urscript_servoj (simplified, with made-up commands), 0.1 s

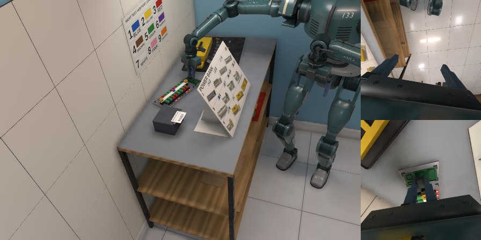R joints 58 81 -74 71 92 -66 -11, 419 -606 49, 13 0 -99, 1 100 0, 19. L joints 86 26 -75 106 91 -104 79, 411 67 223, 0 0 -100, 0 100 0, 110. Torso joints 417. Base. Camera 1459 401 1044, -49 -55 -68, -66 74 -13
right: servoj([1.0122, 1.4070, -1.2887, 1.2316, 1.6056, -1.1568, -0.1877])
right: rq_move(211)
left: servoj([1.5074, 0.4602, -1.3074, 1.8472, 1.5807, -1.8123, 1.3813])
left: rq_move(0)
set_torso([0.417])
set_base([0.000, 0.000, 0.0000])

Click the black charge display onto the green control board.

right: servoj([1.0056, 1.4067, -1.2901, 1.2313, 1.6077, -1.1452, -0.1883])
right: rq_move(226)
set_base([0.000, 0.000, 0.0001])
